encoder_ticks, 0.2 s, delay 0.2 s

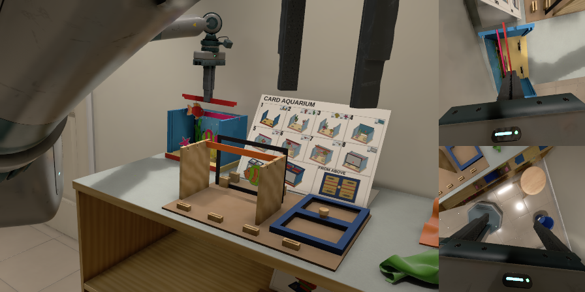R joints 145 63 -106 111 -54 112 -128, 419 -384 384, 0 -1 -100, 0 -100 1, 128. L joints 124 61 -114 79 -76 98 -40, 602 540 235, 0 0 -100, -83 -56 0, 3. Torso joints 605. Base. Camera 174 -728 423, 34 90 -26, 94 -34 5
3699,2761,844,3308,1430,3327,587,128,3456,2743,745,2952,1187,3168,1589,3,605,0,0,2048

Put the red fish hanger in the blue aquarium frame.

3699,2762,844,3308,1430,3327,587,128,3435,2756,738,2973,1179,3135,1597,0,605,0,0,2048
